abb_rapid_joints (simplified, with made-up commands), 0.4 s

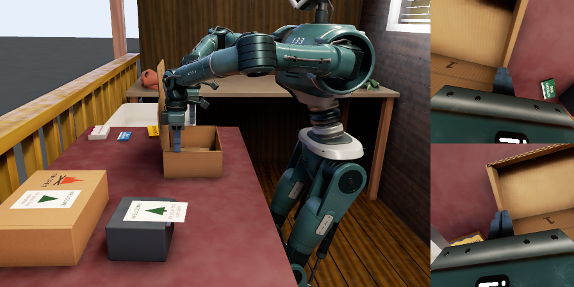R joints 98 36 -108 105 92 -75 71, 438 -133 114, 1 1 -100, 6 100 1, 4. L joints 98 29 -112 88 98 -71 54, 502 134 101, 1 -2 -100, 4 100 -2, 0. Torso joints 447. Base. Camera 523 1174 476, -12 -94 -33, -99 13 1
T_ROB_R: MoveAbsJ [97.6,36.4,-107.8,105.5,92.5,-74.8,71.5], v10, fine, tool0;
T_ROB_R: g_MoveTo 3.6;
T_ROB_L: MoveAbsJ [98.1,29.4,-112.3,88.5,98.1,-71.1,54.0], v10, fine, tool0;
T_ROB_L: g_MoveTo 0.0;
Set_torso [446.9];
Set_base [0.0,0.0,0.0];

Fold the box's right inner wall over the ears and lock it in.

T_ROB_R: MoveAbsJ [96.1,35.9,-108.2,104.5,91.4,-74.0,71.4], v40, fine, tool0;
T_ROB_R: g_MoveTo 0.3;
T_ROB_L: MoveAbsJ [97.2,29.2,-112.8,88.1,97.6,-70.5,53.9], v20, fine, tool0;
T_ROB_L: g_MoveTo 0.3;
